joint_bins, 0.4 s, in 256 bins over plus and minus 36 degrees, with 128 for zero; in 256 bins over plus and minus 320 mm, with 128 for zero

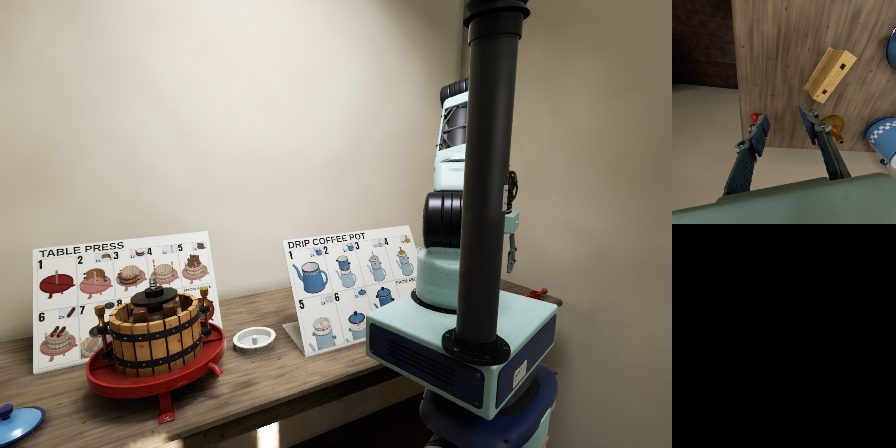R joints 61 42 -22 93 22 39 -9, 166 -566 128, 3 -17 -99, 99 11 1, 54. Torso joints 389. Base. Camera -274 579 481, 72 -67 -19, -68 -73 -1

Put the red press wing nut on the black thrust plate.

159 183 115 38 137 193 171 100 128 128 128 128
